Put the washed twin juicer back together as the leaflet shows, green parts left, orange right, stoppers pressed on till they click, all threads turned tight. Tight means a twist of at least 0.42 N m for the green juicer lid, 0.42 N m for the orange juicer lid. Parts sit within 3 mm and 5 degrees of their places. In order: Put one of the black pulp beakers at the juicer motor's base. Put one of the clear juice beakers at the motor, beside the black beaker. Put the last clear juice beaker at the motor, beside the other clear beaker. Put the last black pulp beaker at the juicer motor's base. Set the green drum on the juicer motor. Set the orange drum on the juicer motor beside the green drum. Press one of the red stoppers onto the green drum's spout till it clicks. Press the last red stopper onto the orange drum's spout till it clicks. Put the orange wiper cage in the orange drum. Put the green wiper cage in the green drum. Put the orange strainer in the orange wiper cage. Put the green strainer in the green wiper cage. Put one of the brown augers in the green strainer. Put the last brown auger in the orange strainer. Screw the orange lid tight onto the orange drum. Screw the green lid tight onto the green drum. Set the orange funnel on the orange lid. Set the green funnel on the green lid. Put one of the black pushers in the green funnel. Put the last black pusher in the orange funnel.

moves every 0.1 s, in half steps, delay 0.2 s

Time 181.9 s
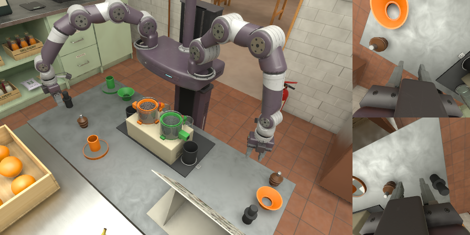C543 R353694478501600501436500577044e399591500 L592695396500600499403500525042e575573419

R501500501
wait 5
R502500504
hold
hold
hold
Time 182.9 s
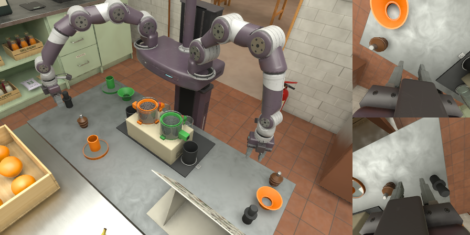C543 R353695478500600500436500577044e399591500 L592695396500600499403500525042e575573419

B499504500
B495515500
B489530500
B484542500
B482548501
B482550501
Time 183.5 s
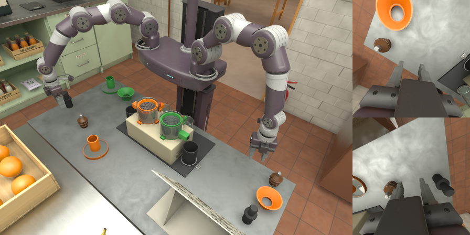C543 R357696476501600500436500577044e405591498 L597694394501600499403501525042e582573416

B484544501
B488532500
B494516500
hold
hold
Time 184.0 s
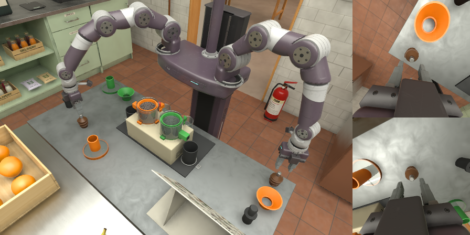C543 R383694465499600501436499576044e428592488 L623696384499600500403500525042e604573407

hold
hold
hold
hold
hold
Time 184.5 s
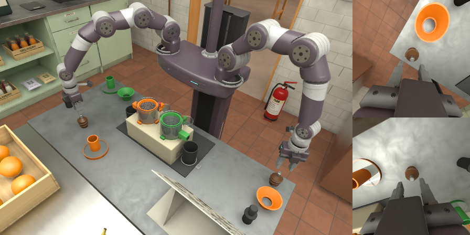C543 R382695465500600500436500576044e429591488 L622695384500600499403500525042e605573407

hold
L497508503
L497524503
L496540504
L494546503
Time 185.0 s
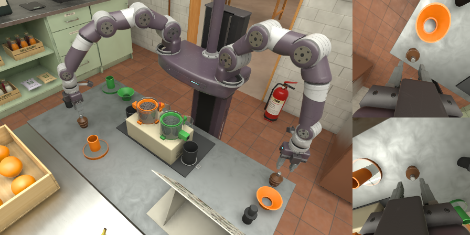C543 R383695465500600500436500576044e429592488 L623695384500600499403500524042e606574406

L496540502
L499528501
L500514503
L500504503
hold
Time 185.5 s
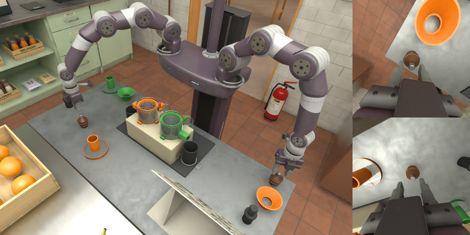C543 R383695465500600500436500576044e429591488 L622706384500600500403500524042e607583403

hold
L500498503500500500460
L500498503500500500460
L500498503500500500469
hold
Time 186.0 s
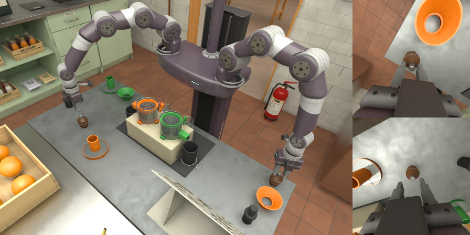C543 R383695465500600500436500576044e429591488 L622707384500600500403500524017e607583403

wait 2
L492486503
L483470504500502500500
L465448506500504500500
L449426508500504500500
L438414512500506500500
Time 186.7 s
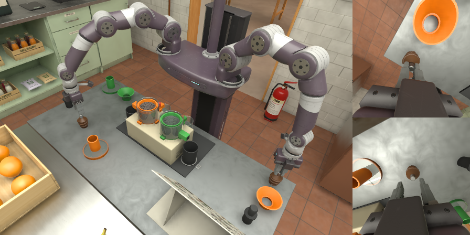C543 R383695465500600501436499576044e429591488 L620704384500600500403500525015e606581403

L434412513500506503500
L430412515500506503500
L427414515501506501500
L424416518501508501500
L422418521501508501500
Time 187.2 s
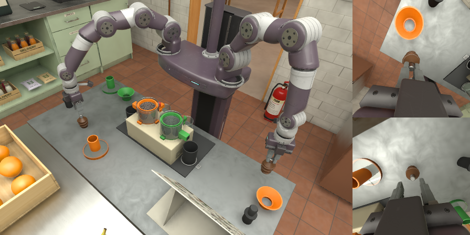C543 R383695465500600500436500576044e429591488 L604683387501600499405501530015e592560410

L419420521500508503500
L416424524500508503500
L414432527500508503500
L408438530501510501500
L404448532503510503500
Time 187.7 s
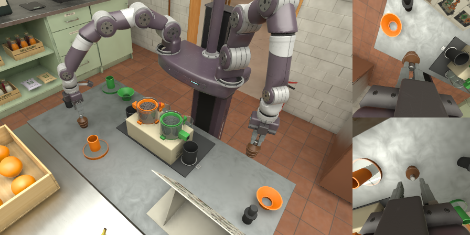C543 R383695465500600500436500576044e429591488 L583662392501600499407501536015e574543424

Re500504500 L401458535502510504500e463472547
L399474541500510503500
L398488545500510503500
L398496548502512504500
L396498549502512504500
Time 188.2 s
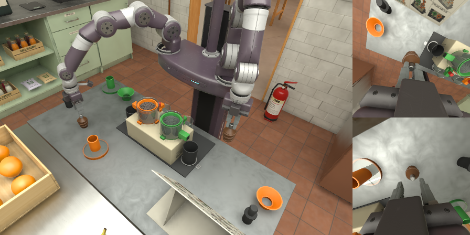C543 R383695465500600500436500576044e429592488 L557650401502600499410502544015e562534439

L399498552502510504500
L401498556502510504500
L401498559502510504500
L401500562502512504500
L406500563502512504500
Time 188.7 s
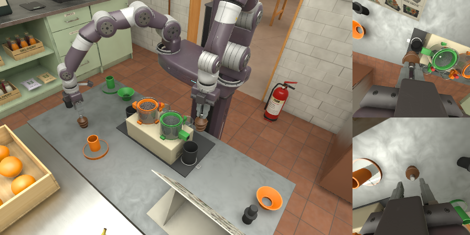C543 R383695465500600500436500576044e429592488 L530649414502600499415502553015e554534444

L411500563503510503500
L429506552504508504500
L451516536
L474538520
L492558506501502501500
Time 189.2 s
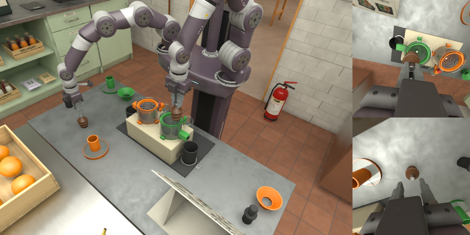C543 R383695465500600500436500576044e429592488 L507650429501600499421501561015e543536447

L500554500
L501536499499500501500
L503518500
L504508501
hold
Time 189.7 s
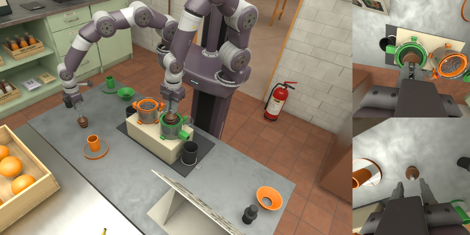C543 R383695465500600500436500576044e429592488 L503662431500600500421500562015e532542444

hold
hold
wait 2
L506498500
hold
hold
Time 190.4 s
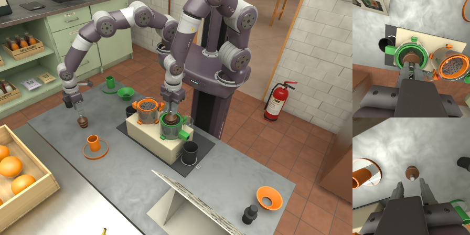C543 R383695465500600500436500576044e429592488 L503664431500600500421500562015e531543443

hold
L503500500
L503504500
L504508498
L506510500
L504510501
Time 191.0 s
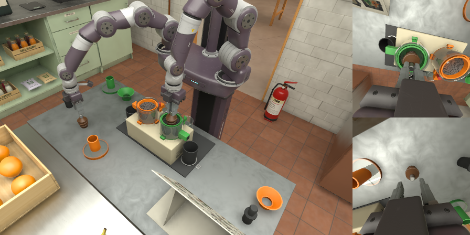C543 R383695465500600500436500576044e429592488 L504664431500600500421500562015e531543443

L501510501
L503508500
L503508500
L503510500
L503510500
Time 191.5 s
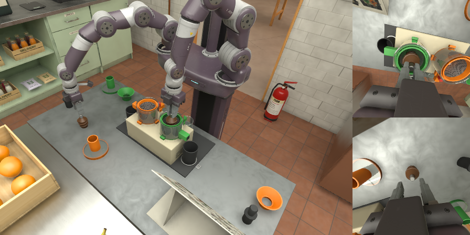C543 R383695465500600500436500576044e429592488 L504667431500600500421500562015e529545442

L503510500
L503510500
L503510500
L504510498
L504508498
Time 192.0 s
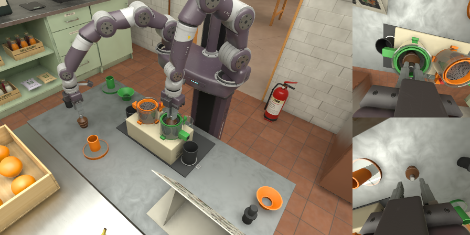C543 R383695465500600500436500576044e429592488 L504671431500600500421500562015e526548441

L503506500
L503498500
hold
hold
hold
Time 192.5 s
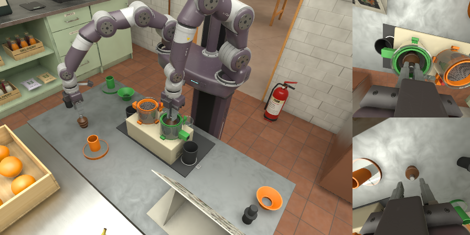C543 R383695465500600500436500576044e429592488 L504672431500600500421500562015e525549441

hold
hold
L504498498500518500500
L504498498500536500500
L506498500500542500500
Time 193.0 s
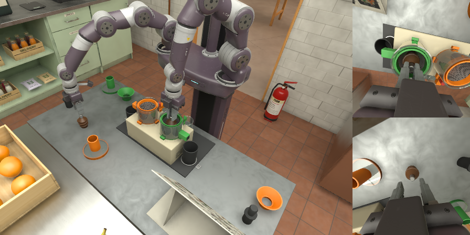C543 R383695465500600500436500576044e429592488 L503672431500600500422500563015e525549441

L506498500499538499500
L504498498499524499500
L504498498500508500500
L506498500500488500500
L506498500500474500500
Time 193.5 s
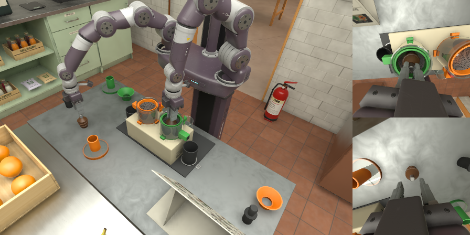C543 R383695465500600500436500576044e429591488 L503672431500600500443500582015e525549440

L506498500500478500500
hold
hold
L503500500499500499517
hold
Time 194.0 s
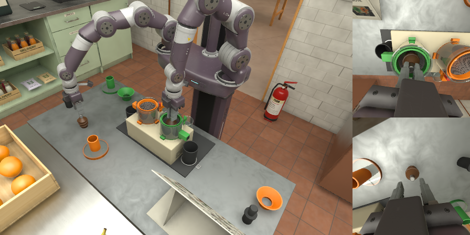C543 R383695465500600500436500576044e429591488 L504672431499600500433500574015e525548440

hold
L503498500
hold
hold
R501508501
R499522504
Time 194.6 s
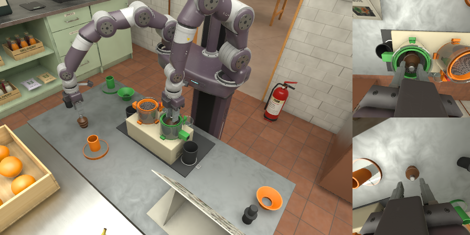C543 R383695465500600500436500576044e429592488 L504672431500600499433500574032e525549441

R497536506
R496544507
R499540504
R501526501
R503510500
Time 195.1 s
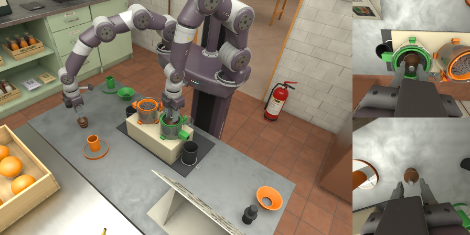C543 R382703466500600501436500576044e428598488 L504672431500600499433500574032e525549441

R503502500
hold
hold
R501498501500500500460
R503498500500500500460
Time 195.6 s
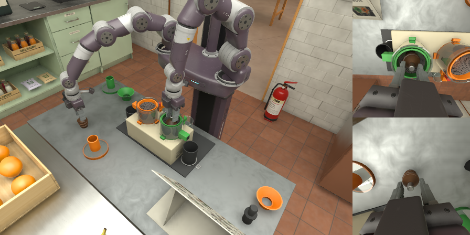C543 R382707466500600500436500576044e427602488 L504672431500600499433500574032e525549441

R503498500500500500460
R503498500500500500484
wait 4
R504496498
hold
hold
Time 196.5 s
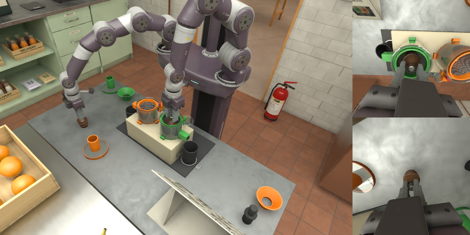C543 R382707466500600500436500576015e427602488 L504672431500600499433500574032e525549441

hold
R511486499 L504484501
R523472499 L504470498
R539450495500498500500 L511458494
R555432493500496500500 L518456484500498500468
R569420492500496500500 L536472463
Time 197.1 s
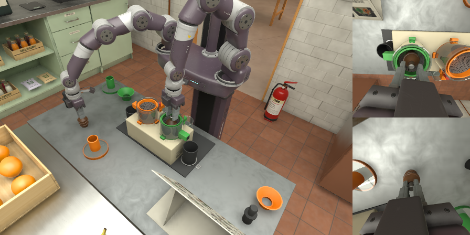C543 R384704466500600500436500576015e428598487 L504669431500600499433501574032e527546441

R576418490501496499500 L554496441500498500500
R577418489501496499500 L568506427500496500500
R577418489500496497500 L577508421499496499500
R580418489500494497500 L582508424499496499500
R582422490 L585510426499496499500
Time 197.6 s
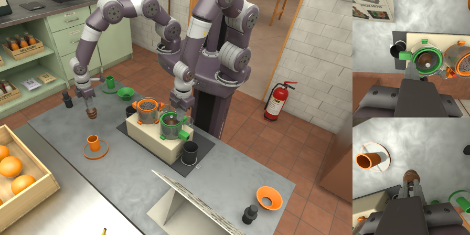C543 R401685463499600500433499574015e439574486 L514664419499600500432499573000e537542436

R584424490501496499500 L587510428497496497500
R587428490501494499500 L590508427497496497500
R587430490500494497500 L590508430497496497500
R590434490501494496500 L590510433497496497500
R596442489 L593510436498496496500
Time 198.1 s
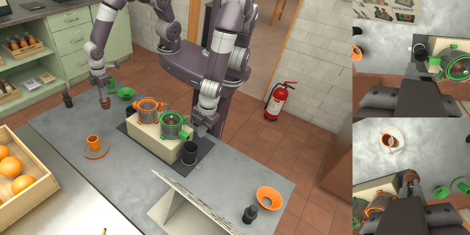C543 R422665460498600500430499571015e457554489 L536666399499600501429499570000e548544423

R600450488500494497500 L596508438498496496500
R603464488500494497500 L597508440497496497500
R606478488501494499500 L598508445497496497500
R607488486501494499500 L598512448498496496500
R604496489500494497500 L598518448498496496500
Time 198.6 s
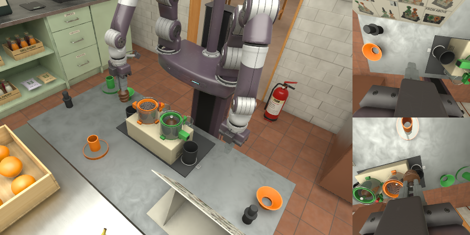C543 R448651457499600500426500567015e475542494 L560669382499600501427499568000e562548412

R586506491500494497500 L593534454500496497500
R561516495 L587550460499496499500
R532536497499498499500 L582566466
R511554499 L575576471498498496500
R500550503 L567582474498496496500
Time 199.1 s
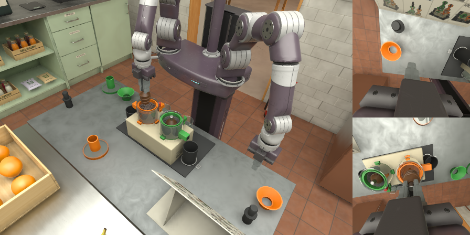C543 R472652453499600500423499564015e486540494 L585677369499600501424499565000e578558402

R499532501 L561584477
R500518503 L553580483
L543570488
L531550493499498499500
R499498504 L517532496
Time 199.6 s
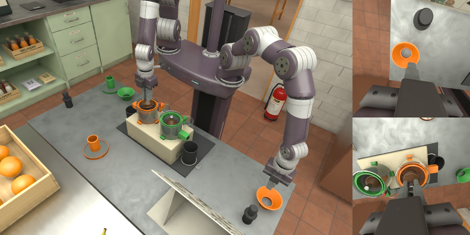C543 R473663453500600500423500563015e484546487 L602698362500600501423499564000e590579393

L508518500
hold
L501500501
hold
hold
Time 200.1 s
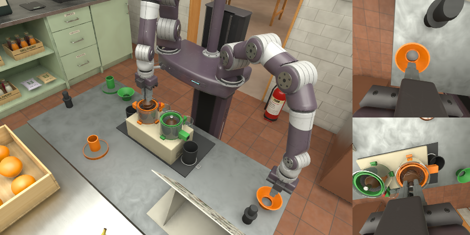C543 R473663453500600500423500563015e484546486 L607706361500600500422500563000e594587391

hold
hold
L497498503
R497500506 L496498504
hold
L499496504
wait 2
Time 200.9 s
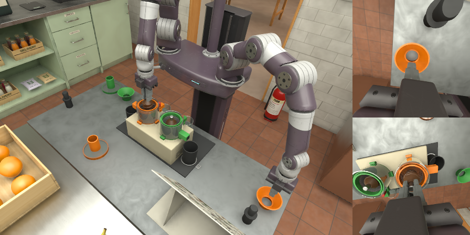C543 R473663453500600500423500563015e484546486 L606707361500600500422500563000e593587391

hold
R499502504 L499498501
R497506506
R497508506
R499510504
R500510503 L500498503
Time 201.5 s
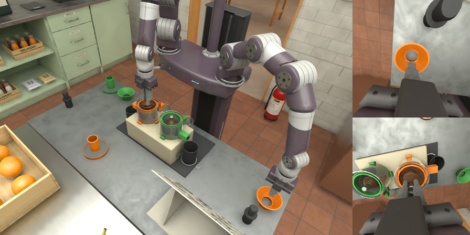C543 R473664454500600500423500563015e484546486 L606707361500600500422500563000e593587391

R500508503
R500510503
R499510501
R499510501
R500498503
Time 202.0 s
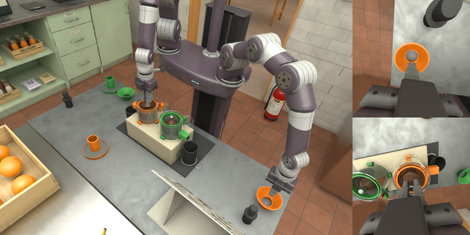C543 R473667454500600500423500563015e483548484 L606707361500600500422500563000e593587391

hold
hold
hold
hold
hold
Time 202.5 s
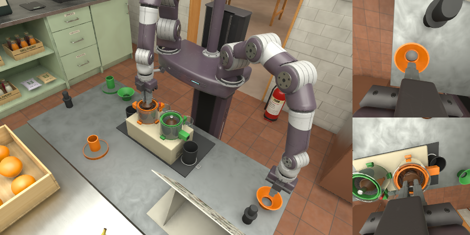C543 R473667454500600500423500563015e483548484 L606707361500600500422500563000e593587391

R499498504500496500500
R499500504500480500500
R499502504500462500500
R500504503500456500500
R500504503500454500500
R500504503501454499500
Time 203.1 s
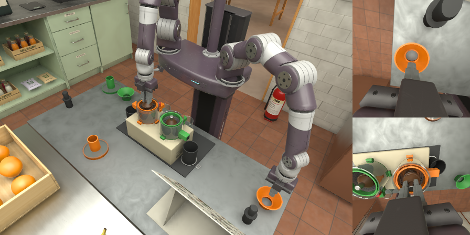C543 R473668454500600499414500552015e483548484 L606707361500600500422500563000e593587391

R499502504501454499500
R499498504500454500500
R500500503500456500500
R500502503500456500500
R500498503500500500500
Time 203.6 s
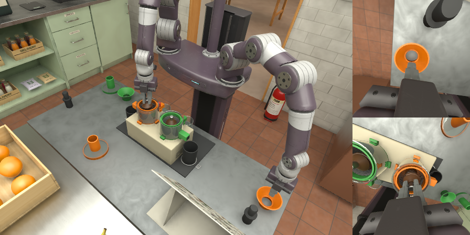C543 R473668454500600500401500511015e483549483 L606707361500600500422500563000e593587391

hold
hold
hold
hold
hold
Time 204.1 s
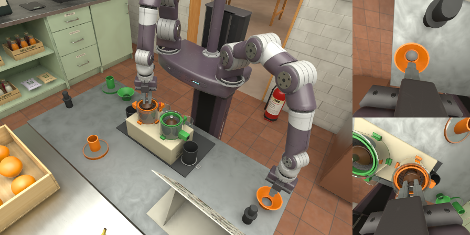C543 R473668454500600500400500504015e483549483 L606707361500600500422500563000e593587391

R500498503500494500500
R500498503500482500500
R500498503500474500500
R499498504500474500500
R499498504500480500500
hold
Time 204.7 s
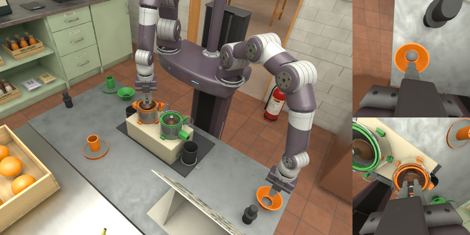C543 R473668454500600500400500490015e483549483 L606707361500600500422500563000e593587391

R499498501500506500500
R499498501500522500500
R500500503499524501500
R500506503
R500510503
